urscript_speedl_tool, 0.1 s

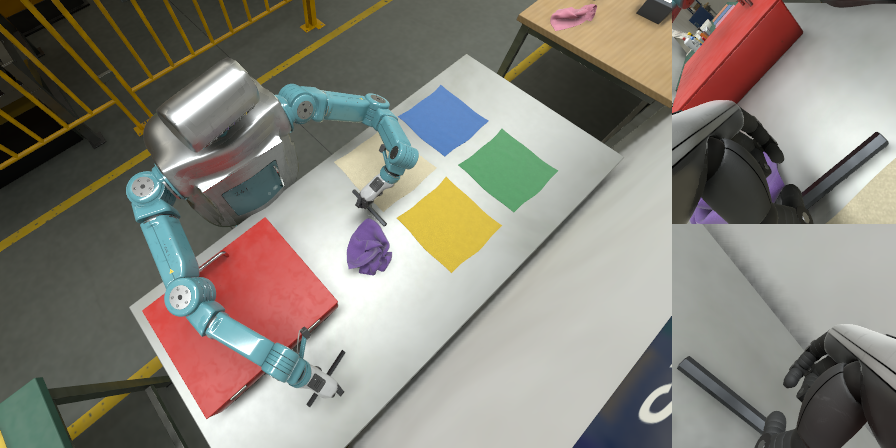R -68 985 -64, 0 100 0, 81 0 -59, 17, tips 16 23 106, 18 66 107, 6 43 73. L 76 985 493, 0 100 0, 79 0 62, 15, tips 17 -25 106, 17 -67 107, 6 -43 74. Base. Camera 1039, -4 92 39, 100 4 0

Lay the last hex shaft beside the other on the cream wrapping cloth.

speedl(in_tool([0.000, 0.000, 0.013, 0.00, 0.00, 0.00]), a=5) # right
rq_move(218) # right
set_thumb([0.000, 0.000, 0.000]) # right
set_index([0.000, 0.000, 0.000]) # right
set_middle([0.000, 0.000, 0.000]) # right
speedl(in_tool([0.000, 0.000, 0.012, 0.00, 0.00, 0.00]), a=5) # left
rq_move(217) # left
set_thumb([0.000, 0.000, 0.000]) # left
set_index([0.000, 0.000, 0.000]) # left
set_middle([0.000, 0.000, 0.000]) # left
set_base([0.000, 0.000, 0.00])
